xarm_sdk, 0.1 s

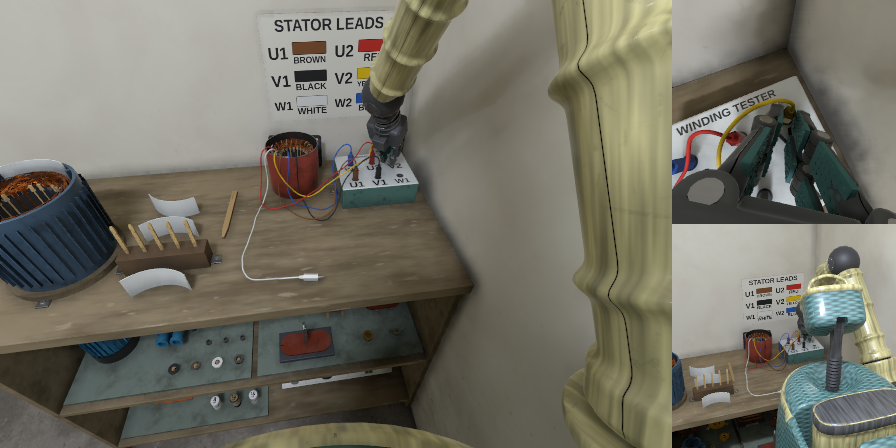R 862 -243 103, 44 -28 -86, -62 -79 -6, 14. Camera 132 -10 548, 73 -9 -68, -12 -99 0
arm.set_servo_cartesian([862.0, -242.8, 103.1, -176.1, -30.8, -40.1])
arm.set_gripper_position(103)

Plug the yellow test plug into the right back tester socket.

arm.set_servo_cartesian([862.2, -243.1, 90.2, -176.5, -30.3, -39.9])
arm.set_gripper_position(0)
